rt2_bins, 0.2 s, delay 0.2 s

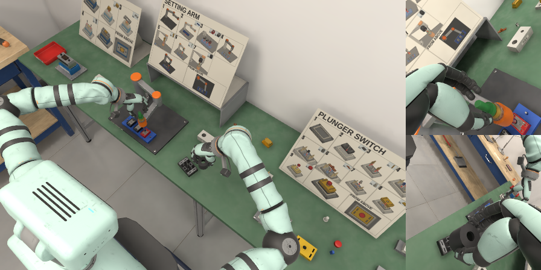R 436 -2 230, 1 0 -100, -26 97 0, 27, tips 13 17 105, 20 58 106, 5 56 105. L 470 345 178, 0 -4 -100, -96 27 -1, 32, tips 13 -16 105, 20 -61 105, 5 -61 106. Base. Camera 96 -277 1089, 41 34 -85, 63 -78 0

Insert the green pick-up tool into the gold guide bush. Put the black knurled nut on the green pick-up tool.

0 128 128 128 128 128 128 215 127 128 128 127 127 128 128 128 128 128 126 153 108 128 144 133 128 128 128 128 128 128 128 128 128 128 128 128
